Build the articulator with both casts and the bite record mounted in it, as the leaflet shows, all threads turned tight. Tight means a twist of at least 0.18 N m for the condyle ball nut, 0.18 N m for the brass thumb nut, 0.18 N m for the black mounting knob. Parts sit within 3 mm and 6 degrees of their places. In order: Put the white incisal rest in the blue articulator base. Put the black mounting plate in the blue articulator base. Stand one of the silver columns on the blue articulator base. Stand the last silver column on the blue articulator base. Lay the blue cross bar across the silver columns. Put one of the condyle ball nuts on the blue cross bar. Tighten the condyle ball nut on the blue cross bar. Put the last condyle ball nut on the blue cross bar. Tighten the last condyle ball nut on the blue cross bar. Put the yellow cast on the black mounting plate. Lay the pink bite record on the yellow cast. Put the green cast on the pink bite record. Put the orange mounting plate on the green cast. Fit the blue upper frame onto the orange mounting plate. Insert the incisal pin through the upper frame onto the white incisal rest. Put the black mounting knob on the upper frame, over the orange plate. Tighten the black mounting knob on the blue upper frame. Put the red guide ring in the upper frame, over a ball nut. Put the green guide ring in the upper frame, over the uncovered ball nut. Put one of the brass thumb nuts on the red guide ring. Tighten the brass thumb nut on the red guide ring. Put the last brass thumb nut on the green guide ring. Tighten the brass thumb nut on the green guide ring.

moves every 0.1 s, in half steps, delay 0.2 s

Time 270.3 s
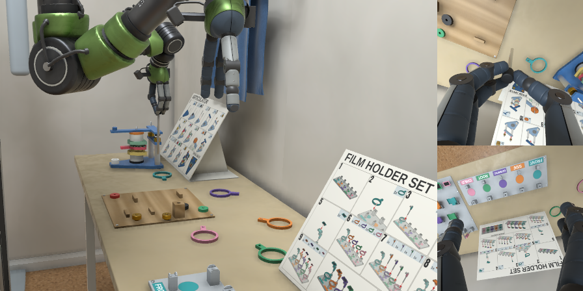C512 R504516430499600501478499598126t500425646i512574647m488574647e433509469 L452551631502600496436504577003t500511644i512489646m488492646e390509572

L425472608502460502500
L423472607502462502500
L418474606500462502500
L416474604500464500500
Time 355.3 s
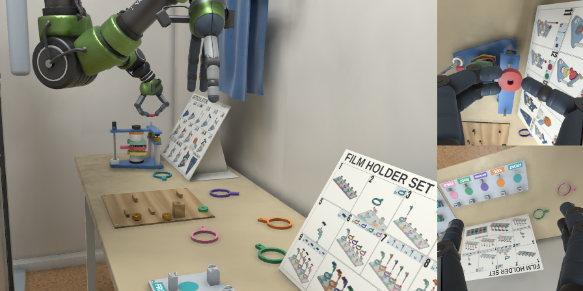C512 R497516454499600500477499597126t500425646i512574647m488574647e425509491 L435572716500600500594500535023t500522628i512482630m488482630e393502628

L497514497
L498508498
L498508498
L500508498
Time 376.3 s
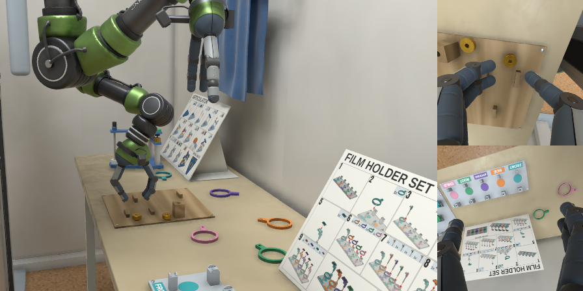C512 R497516454499600501477499597126t500425646i512574647m488574647e425509491 L449598551505600502408505462039t500528645i512472647m488473646e390509592

L495554503
L495560503
L497552503
L498538500
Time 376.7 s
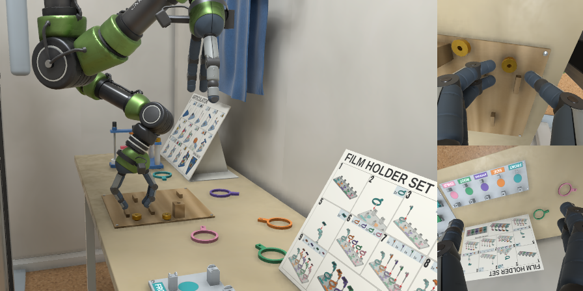C512 R497516454499600500477499597126t500425646i512574647m488574647e425509491 L448605552505600502408505462039t500528645i512472647m488473646e392508591

hold
L498508500
hold
hold
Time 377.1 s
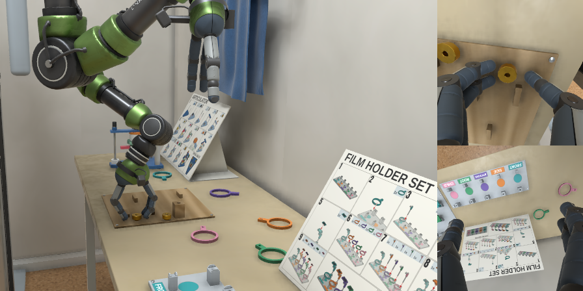C512 R497516454499600501477499597126t500425646i512574647m488574647e425509491 L448612552505600502408505462039t500528645i512472647m488473646e397508589

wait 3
L497502503
hold
hold
Lt500492500i500509500m500508500
Lt500498500i500502500m500502500
Lt500489497i500508498m500508498
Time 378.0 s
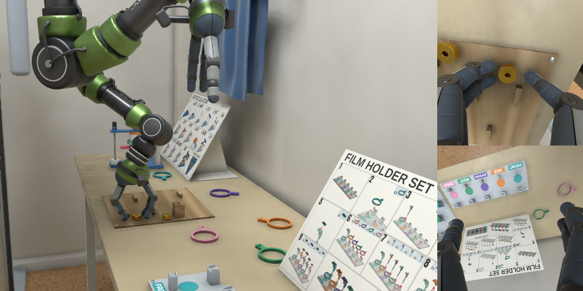C512 R497516454499600501477499597126t500425646i512574647m488574647e425509491 L448612552505600502408505461039t500528645i512472647m488473646e397508589

Lt500480493i500515495m500515495
Lt500474489i500520493m500520493
Li500518494m500516495
L498490500t500482492i500519493m500515495
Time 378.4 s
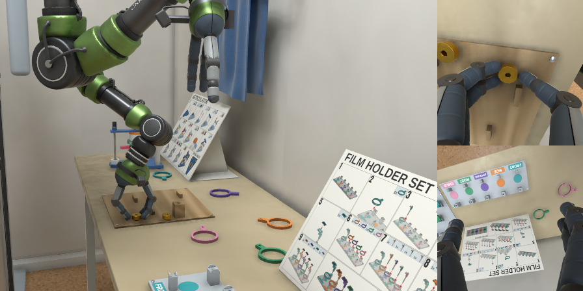C512 R497516454499600501477499597126t500425646i512574647m488574647e425509491 L448612552505600502408505461019t500517643i512481645m488482645e397508589

L500476502i500520493
L511466514500488500500
L531466532498468500500
L550468553496446501500
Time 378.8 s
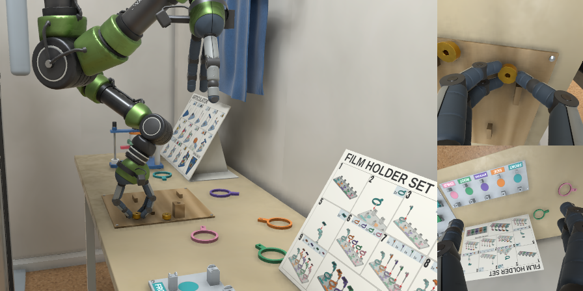C512 R497516454499600501477499597126t500425646i512574647m488574647e425509491 L448611552505600502408505462015t500515642i512481645m488485645e396508589

L565468572496430501500
L569468585496422501500
L570468595496418499500
L565468603498418498500
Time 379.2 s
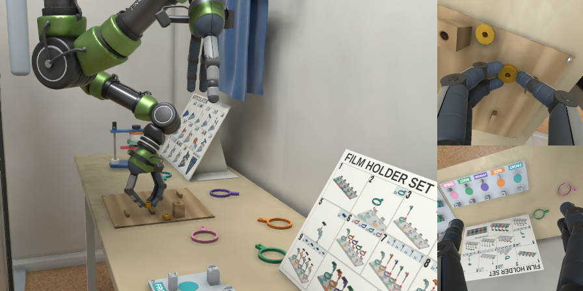C512 R497516454499600501477499597126t500425646i512574647m488574647e425509491 L456605560504600501422504437015t500515642i512482646m488485645e395508592

L560468608498418498500
L553468613498420500500
L548468619498420500500
L543468622498420500500
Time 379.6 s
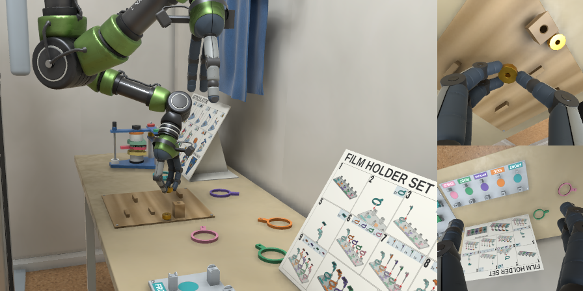C512 R497516454499600501477499597126t500425646i512574647m488574647e425509491 L469599578503600500463501407015t500515642i512482646m488485645e395508595

L535470625498420500500
L527470627498422500500
L520470629500422502500
L512470630500424502500
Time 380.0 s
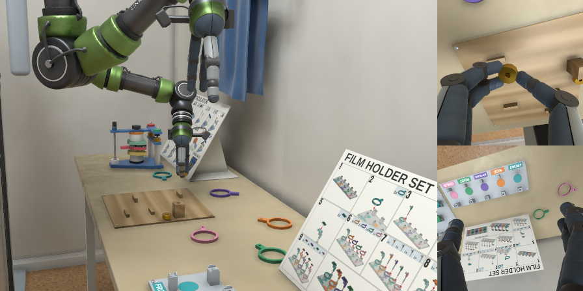C512 R497516454499600501477499597126t500425646i512574647m488574647e425509491 L477594599502600499512499401015t500515642i512482646m488485645e395508598

L503470630500426502500
L498470631500428502500
L491472631500428502500
L485472630500428502500
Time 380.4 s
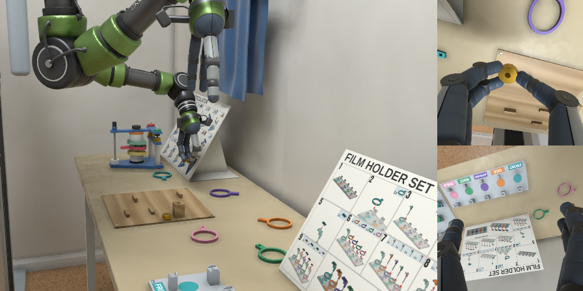C512 R497516454499600501477499597126t500425646i512574647m488574647e425509491 L480588623501600498556498417015t500515642i512482646m488485645e396508601

L477472630501430504500
L470472627501432504500
L464472626503432503500
L457472624503434503500
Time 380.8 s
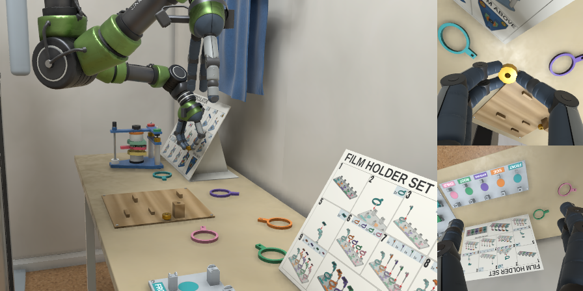C512 R497516454499600501477499597126t500425646i512574647m488574647e425509491 L478583647500600497587499450015t500515642i512482646m488485645e396507605

L451474623503434503500t500483493i500520492
L444474620501436504500
L439474617501436504500
L434474612501436504500
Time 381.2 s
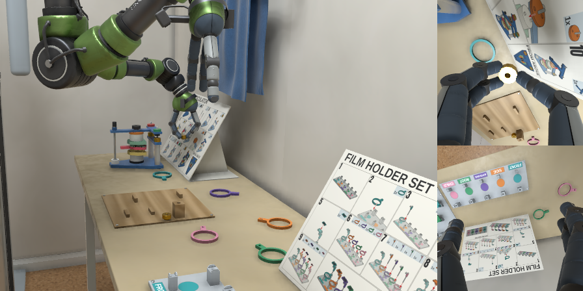C512 R497516454499600500477499597126t500425646i512574647m488574647e425509491 L470579669499600497599501490015t500515642i512482646m488485645e396507610

L427474610503436503500
L423474607503438505500
L418474602503438505500
L414474596501440506500
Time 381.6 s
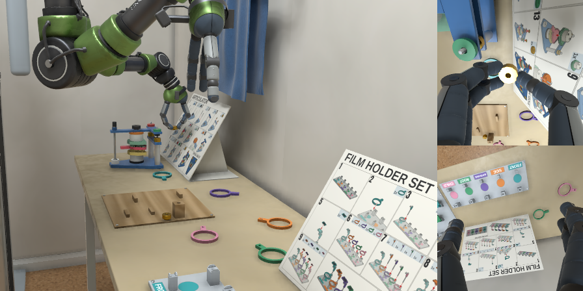C512 R497516454499600500477499597126t500425646i512574647m488574647e425509491 L459574690499600496595502530015t500516643i512482646m488485645e396506615

L411474591501442504500
L418480577501450504500
L433488559503460503500
L455500538503474503500
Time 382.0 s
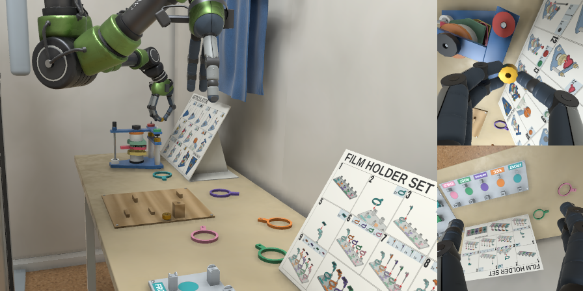C512 R497516454499600500477499597126t500425646i512574647m488574647e425509491 L444570708498600495578505563015t500516643i512482646m488485645e396504622

L475510518
L491512504
L498506498500498502500
hold
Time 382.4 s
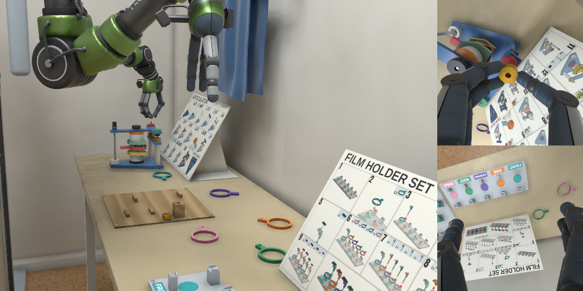C512 R497516454499600500477499597126t500425646i512574647m488574647e425509491 L435570717497600496564505577015t500516643i512482646m488485645e395503625

hold
hold
hold
hold
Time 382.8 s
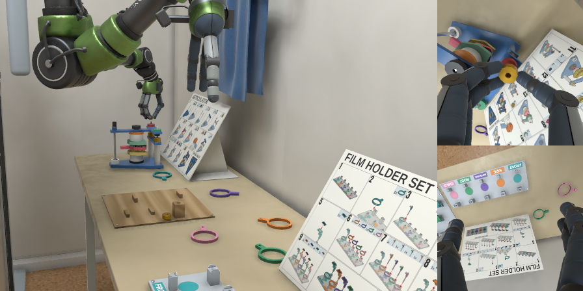C512 R497516454499600500477499597126t500425646i512574647m488574647e425509491 L435571717496600496563506577015t500516643i512482646m488485645e395503626

L497498497
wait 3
L501502494
L504504491
L504506491502500500500
L501506496
L500506498
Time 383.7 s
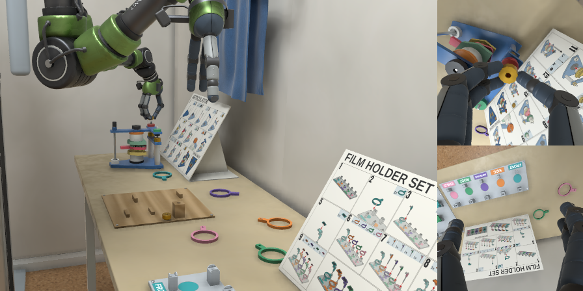C512 R497516454499600500477499597126t500425646i512574647m488574647e425509491 L435571716496600496563506577015t500516643i512482646m488485645e395503625

L500506500i500520491m500513495
L500508500
L500510498
L498508498
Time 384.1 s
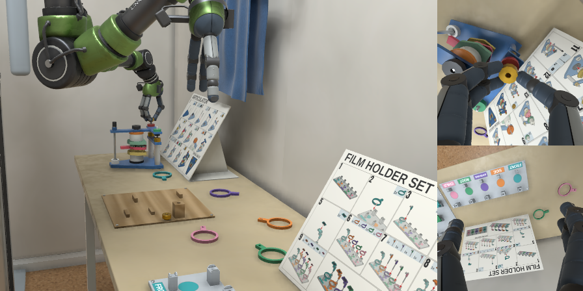C512 R497516454499600500477499597126t500425646i512574647m488574647e425509491 L435573716496600496563505577015t500516643i512482646m488485645e395503624

hold
hold
hold
hold
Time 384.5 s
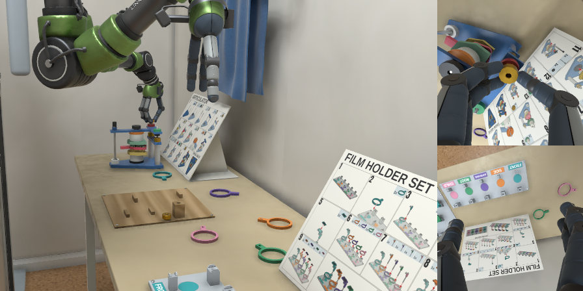C512 R497516454499600500477499597126t500425646i512574647m488574647e425509491 L435574716496600496563505577015t500516643i512483645m488486644e395503625

L500502498500544500500
L502502498500586500500
L502502498500618498500
L502500498500628498500
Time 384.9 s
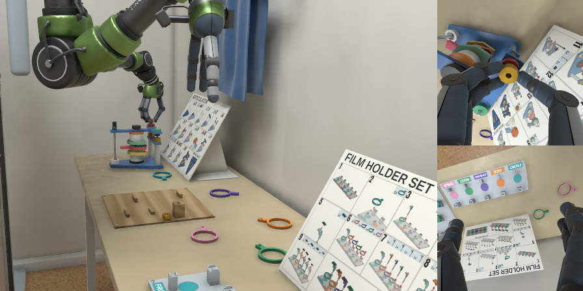C512 R497516454499600500477499597126t500425646i512574647m488574647e425509491 L435574716495600497573506568015t500516643i512483645m488486644e395503625

L501500496500632498500
L501500496500632498500
L499500496498632498500
L499500496498632498500
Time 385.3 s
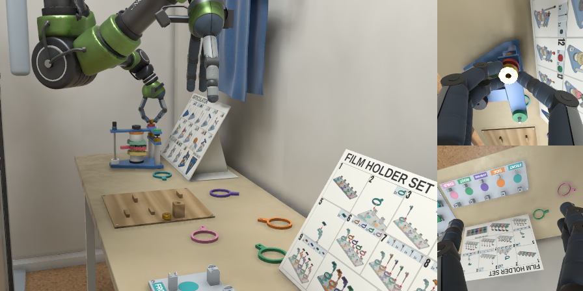C512 R497516454499600500477499597126t500425646i512574647m488574647e425509491 L435574715494600501600506497015t500516643i512483645m488486644e395500633

L499500496498634498500
L499500496498634498500
L499500496496632501500
L499500496496632501500
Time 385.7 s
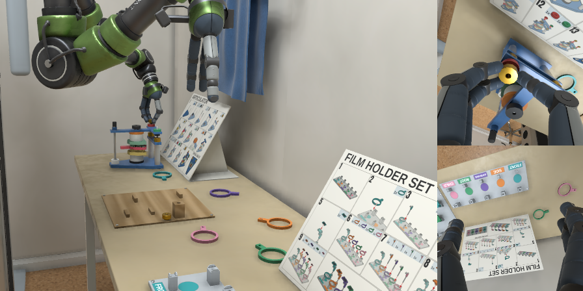C512 R497516454499600500477499597126t500425646i512574647m488574647e425509491 L435574715496600505566506425015t500516643i512483645m488485644e399493645

L497500497498632500500
L497500497498634500500
L498500498498634500500
L500500498498632502500
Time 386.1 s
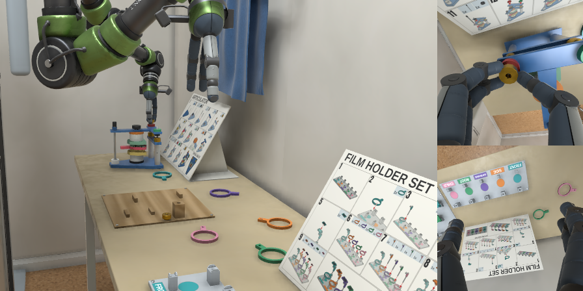C512 R497516454499600500477499597126t500425646i512574647m488574647e425509491 L434574715501600506492506401015t500516643i512483645m488486644e406484655

L500500498498632502500
L500500498498632502500
L500500498498632502500
L500500498500632502500
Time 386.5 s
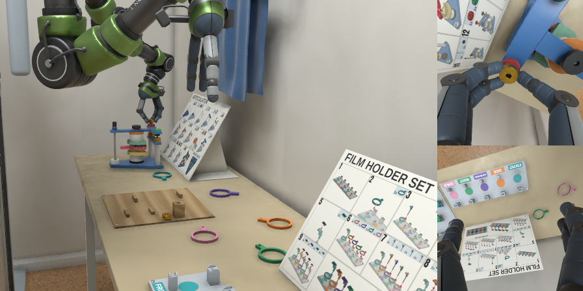C512 R497516454499600500477500597126t500425646i512574647m488574647e425509491 L434574716505600503422506438015t500516643i512483645m488486644e410483654

L500500498500634502500
L500500500500634502500
L502500500500632502500
L502500500502632500500
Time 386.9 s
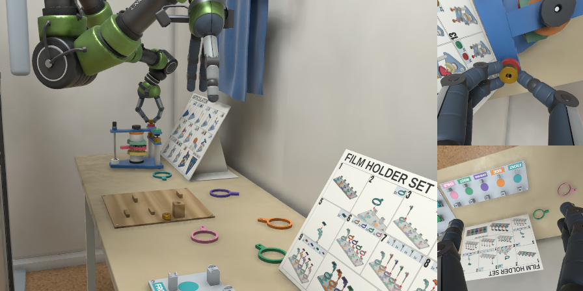C512 R497516454499600500478500597126t500425646i512574647m488574647e425509491 L434574716506600499400506504015t500516643i512483645m488486644e409491643

L502502500502632500500
L502502498502632500500
L501500496502632500500
L501500496502626500500
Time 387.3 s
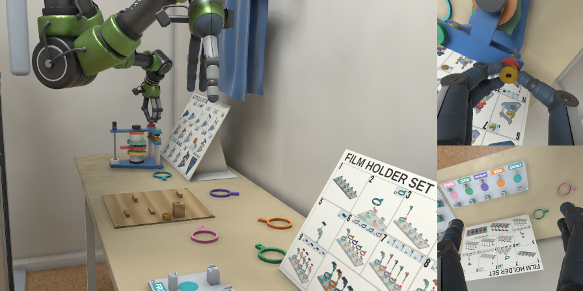C512 R497516454499600500478499597126t500425646i512574647m488574647e425509491 L435574716503600494442506581015t500516643i512483645m488486644e404499632

L499500496504592499500
hold
L497500497502518498500
hold
